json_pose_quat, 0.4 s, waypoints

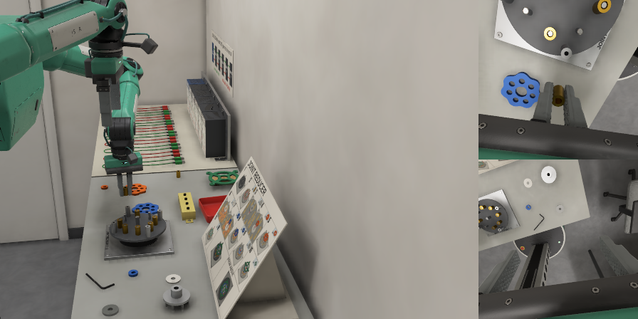R 410 -288 510, 0 0 -100, 0 -100 0, 110. L 355 164 115, 0 0 -100, -96 -28 0, 15. Base. Camera 609 -1414 843, 6 93 -37, 100 -6 1
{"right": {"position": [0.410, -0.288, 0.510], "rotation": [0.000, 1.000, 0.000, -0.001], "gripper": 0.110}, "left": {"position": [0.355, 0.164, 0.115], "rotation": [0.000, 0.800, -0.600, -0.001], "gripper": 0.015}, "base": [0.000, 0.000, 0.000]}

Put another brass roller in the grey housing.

{"right": {"position": [0.410, -0.289, 0.509]}, "left": {"position": [0.361, 0.087, 0.105], "rotation": [-0.002, 0.795, -0.607, 0.002], "gripper": 0.000}}
